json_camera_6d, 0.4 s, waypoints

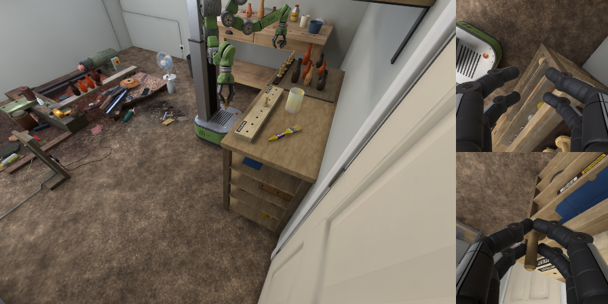R -16 -301 1109, -4 90 43, 96 -9 26, 0, tips 19 -5 146, 18 8 146, -18 13 147, -18 -13 147. L 440 -928 1666, -2 66 75, 100 0 2, 31, tips 18 23 146, 18 -23 146, -18 -23 146, -18 23 147. Base. Camera 1514, 1 -66 -75
{"right": {"position": [-0.016, -0.301, 1.109], "rotation": [-0.275, -0.424, 0.863, 0.961, -0.086, 0.264], "gripper": 0.000, "thumb": [0.019, -0.005, 0.146], "index": [0.018, 0.008, 0.146], "middle": [-0.018, 0.013, 0.147], "ring": [-0.018, -0.013, 0.147]}, "left": {"position": [0.440, -0.928, 1.666], "rotation": [-0.014, -0.748, 0.664, 1.000, 0.000, 0.022], "gripper": 0.031, "thumb": [0.018, 0.023, 0.146], "index": [0.018, -0.023, 0.146], "middle": [-0.018, -0.023, 0.146], "ring": [-0.018, 0.023, 0.147]}, "base": [0.000, 0.000, 0.000]}

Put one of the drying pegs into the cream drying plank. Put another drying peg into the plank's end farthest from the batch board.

{"right": {"position": [-0.015, -0.343, 1.062], "rotation": [-0.275, -0.424, 0.863, 0.961, -0.086, 0.264], "gripper": 0.000, "thumb": [0.019, -0.003, 0.145], "index": [0.018, 0.005, 0.145], "middle": [-0.018, 0.005, 0.144], "ring": [-0.018, -0.005, 0.144]}, "left": {"position": [0.440, -0.970, 1.619], "rotation": [-0.014, -0.748, 0.664, 1.000, 0.001, 0.022], "gripper": 0.031, "thumb": [0.018, 0.024, 0.147], "index": [0.018, -0.024, 0.146], "middle": [-0.018, -0.023, 0.146], "ring": [-0.018, 0.024, 0.147]}, "base": [0.001, -0.001, 0.000]}
